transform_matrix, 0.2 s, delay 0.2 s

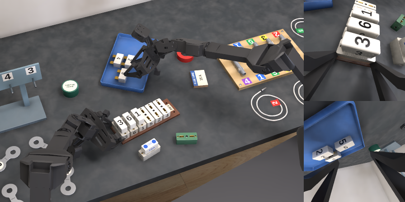R 645 -89 79, 50 55 -67, -64 76 15, 66. L 473 57 19, 4 -69 -72, -100 -5 0, 65. Camera -353 466 1309, 53 -34 -78, -51 -86 3
right matrix: -0.588 -0.638 0.498 0.645 -0.349 0.755 0.555 -0.089 -0.729 0.153 -0.667 0.079; gripper: 0.066
left matrix: 0.036 -0.999 0.038 0.473 -0.718 -0.053 -0.694 0.057 0.695 -0.002 -0.719 0.019; gripper: 0.065

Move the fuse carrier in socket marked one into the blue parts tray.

right matrix: -0.908 -0.196 0.371 0.593 0.084 0.781 0.618 -0.090 -0.411 0.592 -0.693 0.116
left matrix: 0.036 -0.999 0.038 0.473 -0.719 -0.053 -0.693 0.057 0.694 -0.002 -0.720 0.019; gripper: 0.059
